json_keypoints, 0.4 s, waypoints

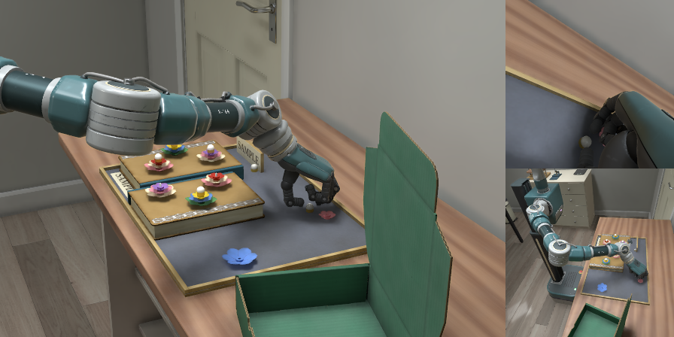R 668 -280 834, 0 0 -100, 97 -25 0, 10, tips 17 29 106, 17 65 108, 7 43 74, -10 40 66, -22 39 59. Base. Camera 12 -1523 1530, 37 84 -40, 92 -40 -1
{"arm": {"points": [668.1, -280.4, 954.0, 653.9, -276.1, 834.0, 682.9, -283.7, 834.1], "thumb": [17.5, 29.0, 106.5], "index": [17.5, 64.7, 107.9], "middle": [6.5, 43.3, 74.4], "ring": [-9.8, 40.3, 66.0], "little": [-21.7, 39.5, 59.3]}, "base": [0.0, 0.0, 0.000]}

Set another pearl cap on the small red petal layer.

{"arm": {"points": [668.0, -280.6, 944.5, 653.9, -276.3, 824.5, 682.9, -283.8, 824.6], "thumb": [17.5, 28.8, 106.5], "index": [17.6, 64.3, 108.0], "middle": [6.3, 43.4, 74.1], "ring": [-9.9, 40.3, 65.9], "little": [-21.4, 38.8, 58.8]}}
